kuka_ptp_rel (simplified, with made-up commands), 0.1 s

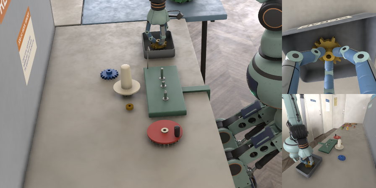R joints 28 23 111 9 37 -83, 382 -216 39, 1 0 -100, 66 75 0, 17, tips 0 -17 146, 14 8 145, -15 9 146. Torso joints 163. Base. Camera 505 1533 1004, -2 -82 -58, -100 5 -5

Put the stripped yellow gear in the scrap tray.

PTP_REL {A1 -0.08, A2 0.50, A3 -0.01, A4 0.09, A5 -0.49, A6 -0.04}
GRIP(2.7)
SET_thumb({thumb_x 0.0, thumb_y -1.9, thumb_z 1.7})
SET_index({index_x 2.8, index_y 1.4, index_z 2.2})
SET_middle({middle_x -3.2, middle_y 2.8, middle_z 2.3})
